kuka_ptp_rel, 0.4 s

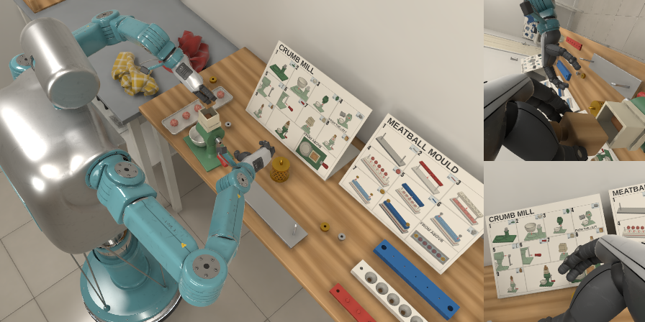R joints 65 94 -77 135 33 -23 116, 439 -267 1086, 30 73 -61, 93 -37 2, 63, tips 15 8 124, 24 86 125, 7 86 125. L joints 86 19 -65 114 67 -70 -11, 433 -62 1163, 49 -9 -87, 6 100 -6, 36, tips 16 -21 124, 24 -72 125, 6 -72 125. Torso joints 359. Base. Camera -84 -828 2150, 37 42 -83, 76 -65 1

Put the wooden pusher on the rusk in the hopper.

R: PTP_REL {A1 -0.02, A2 0.04, A3 -0.01, A4 -0.03, A5 0.01, A6 0.08, A7 -0.01}
L: PTP_REL {A1 -1.33, A2 -0.87, A3 -1.39, A4 0.22, A5 -1.86, A6 0.91, A7 0.14}
L: GRIP(21.4)
L: SET_thumb({thumb_x -0.5, thumb_y -1.1, thumb_z -0.1})
